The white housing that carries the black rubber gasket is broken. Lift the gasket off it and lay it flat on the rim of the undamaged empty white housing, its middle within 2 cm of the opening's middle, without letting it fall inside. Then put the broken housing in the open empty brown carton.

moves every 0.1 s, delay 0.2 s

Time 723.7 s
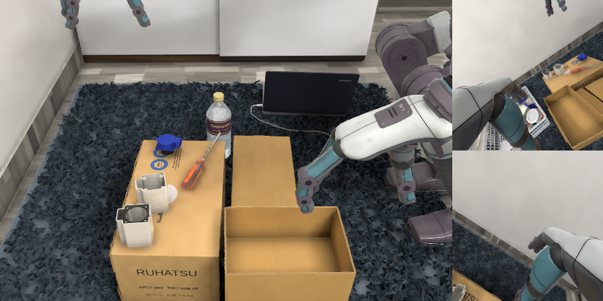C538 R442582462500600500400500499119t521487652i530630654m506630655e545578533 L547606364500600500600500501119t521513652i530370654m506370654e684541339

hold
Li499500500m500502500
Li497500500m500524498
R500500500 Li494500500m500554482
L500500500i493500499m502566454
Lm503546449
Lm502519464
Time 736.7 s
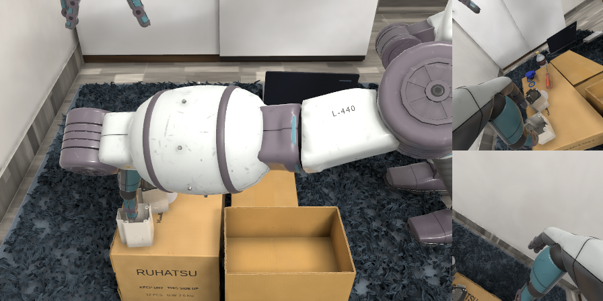C538 R442582462500600500400500499119t521487652i530630654m506630655e545577533 L455649406499600501508501400041t521484653i521399655m509446592e558565358

hold
L499507499
L499514499
L499519499
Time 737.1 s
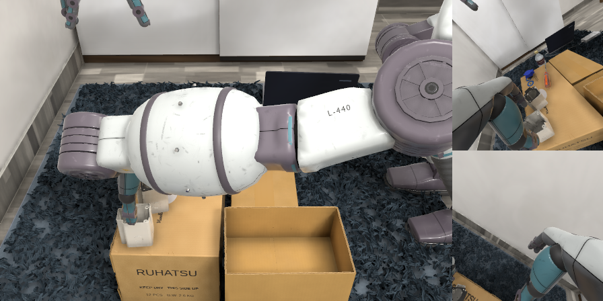C538 R442582462500600500400500499119t521487652i530630654m506630655e545577533 L455650406500600501507501400045t521487653i521397655m509446592e557565359

L500519500
L500517500
L500513500e497501504
L500508500
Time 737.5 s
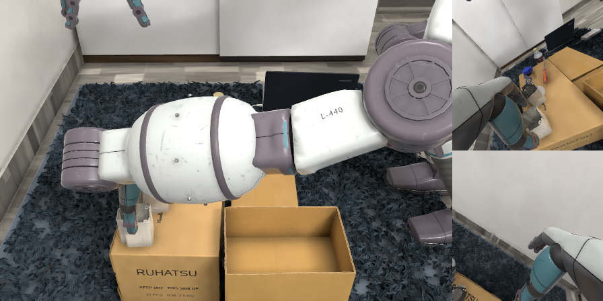C538 R442582462500600500400500499119t521487652i530630654m506630655e545577533 L455657405500600501508501400045t521487653i521397655m509446592e556567363

hold
hold
hold
Lt500497500i500501500
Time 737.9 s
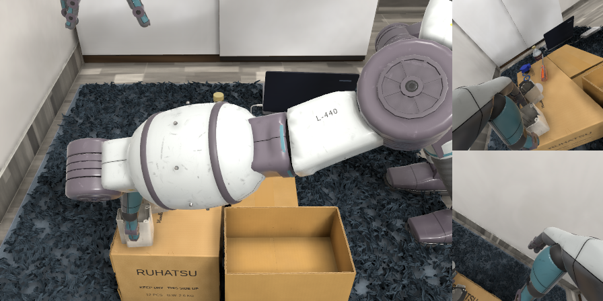C538 R442582462500600500400500499119t521487652i530630654m506630655e545578533 L455661405500600500508500400045t521487653i521397655m509446592e555567364

L500501500t500493500i500505500
L499502500t500490500i500508500
Lt500489500i500510500
L500501500t500501500i500501500
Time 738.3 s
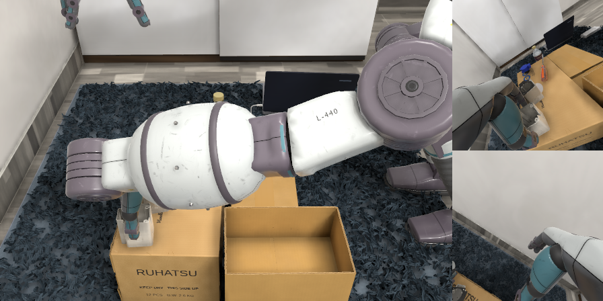C538 R442582462500600500400500499119t521487652i530630654m506630655e545578533 L455661405500600500508500400041t521484653i522399655m509446592e555567364

L500501500t500497499i500504499m500500499
Lt501493499i501508499m500500496
Lt501488498i501513498
Lm500500496
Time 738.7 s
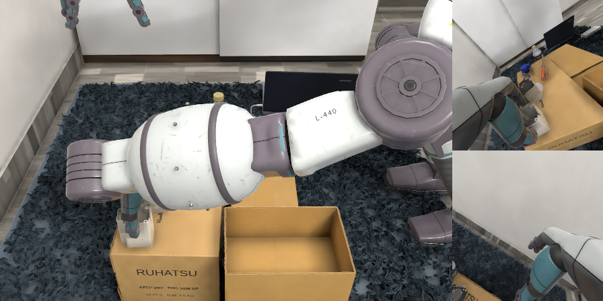C538 R442582462500600500400500499119t521487652i530630654m506630655e545578533 L455661405500600500508500400031t521477653i522406654m509446592e555567365

Lt501488498i502512498m500500496
L500499500m500500496
L500491500m500500496
L501482500m500500496
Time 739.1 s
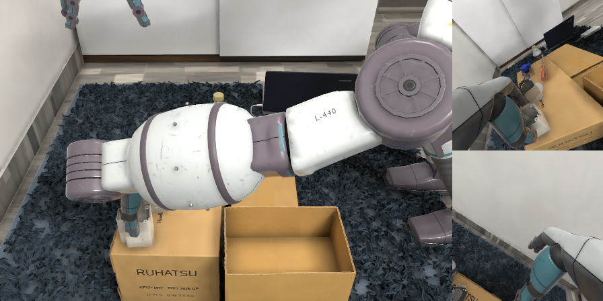C538 R442582462500600500400500499119t521487652i530630654m506630655e545578533 L455661405500600500508500400029t521476653i522408654m509446586e554567365

L500470499
L501461499m500500497
L505454498
L513455497m500499498e515488471
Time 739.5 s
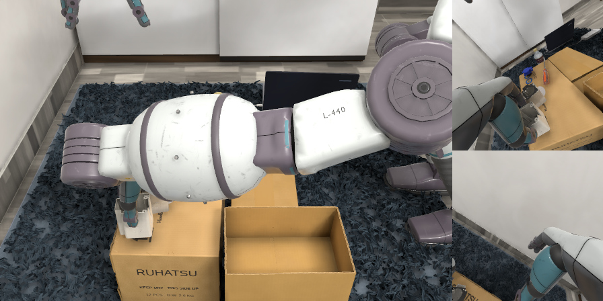C538 R442582462500600500400500499119t521487652i530630654m506630655e545578533 L455652405500600500508500400029t521476653i522408654m509446582e556566361

L529471495e527491468
L545489493e538496468
L553500493e545497469
L554501492e545495469
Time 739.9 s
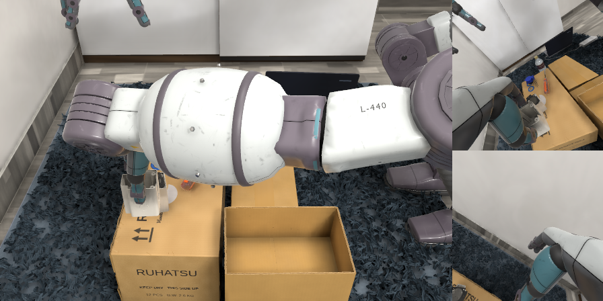C538 R442582462500600500400500499119t521487652i530630654m506630655e545578533 L463637403499600499508500400029t521476653i522408654m509445579e564561349

L554501492e544492470
L553501492e543489472
L552500492e541485474
L552499492
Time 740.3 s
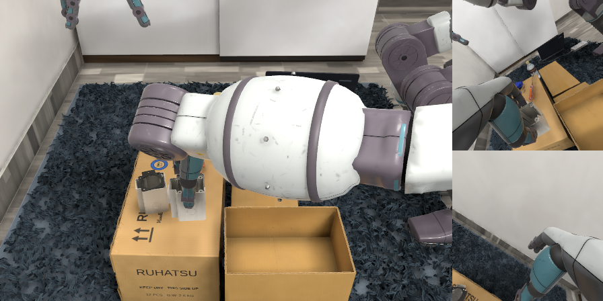C538 R442582463500600500400500499119t521487652i530630654m506630655e545578533 L483637401499600500508500400029t521476653i522408654m509445579e583559335

L553500493
L552502494
L547508494
L539515494
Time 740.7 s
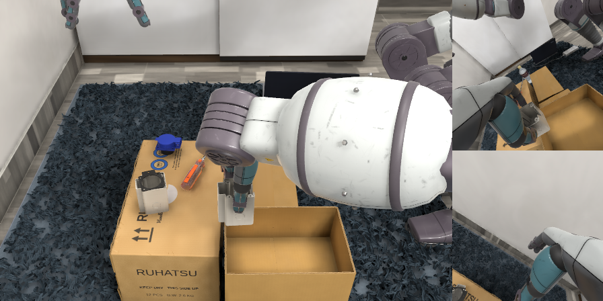C538 R442582462500600500400500499119t521487652i530630654m506630655e545577533 L505636397499600500508500400029t521476653i522408654m509445579e600552324

L525520496
L511519498
L503513499
hold
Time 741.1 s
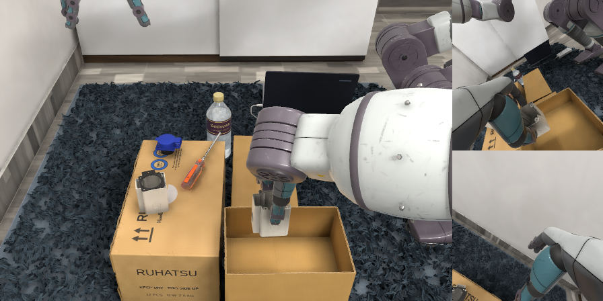C538 R442582462500600500400500499119t521487652i530630654m506630655e545577533 L522643395500600500508500400029t521476653i522408654m509445579e611546319

hold
hold
L500506500
L500514499
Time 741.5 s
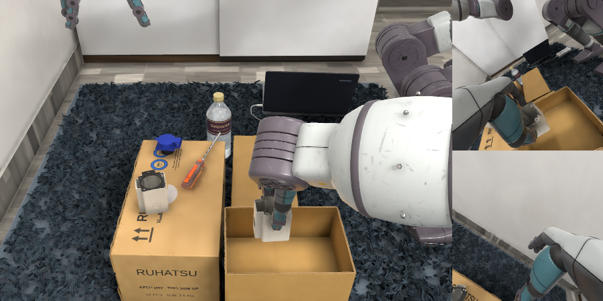C538 R442582462500600500400500499119t521487652i530630654m506630655e545577533 L523645395500600500508500400029t521476653i522408654m509445579e611548320

L500522498
L499526498
L499529498
L499531498e497514511
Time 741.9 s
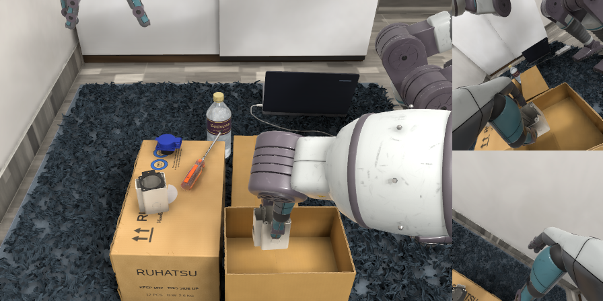C538 R442582462500600500400500499119t521487652i530630654m506630655e545577533 L522652394500600501507501400029t521476653i522408654m509445579e611551322

L499532499e496515512
L499531500e497516513
L501528501e498515512
L501523500
